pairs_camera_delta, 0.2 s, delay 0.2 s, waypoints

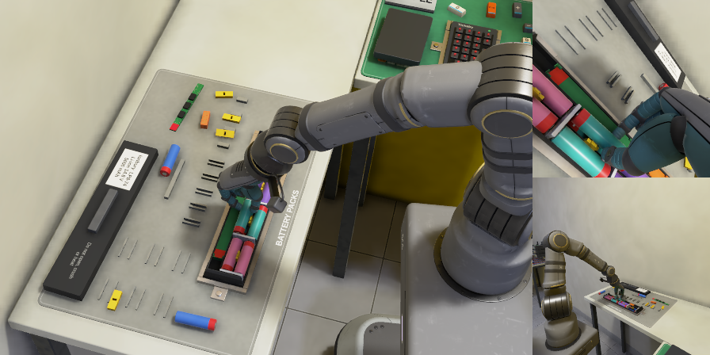R -31 46 1247, 19 58 79, -93 -15 34, 3, tips 13 29 104, 13 53 105, 6 38 53. Base. Camera 1049, 1 -61 -80

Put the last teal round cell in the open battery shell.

position x=+1 y=+3 z=+2 rotation rx=-0.2 ry=-0.1 rz=+0.1 grip=-3 thumb thumb_x=+1 thumb_y=+12 thumb_z=-4 index index_x=+2 index_y=-12 index_z=-4 middle middle_x=+0 middle_y=+0 middle_z=+0 | base forward=+0 left=+0 turn_left=+0.0
